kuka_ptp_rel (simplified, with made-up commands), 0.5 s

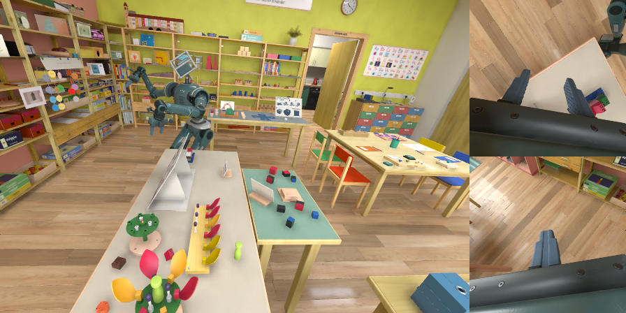R joints 22 72 29 122 -97 96 18, 410 -408 408, 76 12 -64, 15 -99 -1, 0. L joints 78 53 -58 59 -86 101 -80, 546 400 219, 3 -37 -93, -100 -6 -1, 56. Torso joints 340. Base. Camera 1109 1623 695, -67 -60 -44, -69 72 9

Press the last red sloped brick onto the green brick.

R: PTP_REL {A1 -0.02, A2 -0.01, A3 -0.04, A4 -0.06, A5 -0.03, A6 -0.04, A7 -0.05}
L: PTP_REL {A1 0.02, A2 -0.06, A3 -0.02, A4 -0.07, A5 -0.03, A6 0.01, A7 -0.01}
SET_base({forward 84.2, left -56.1, turn_left 7.56})
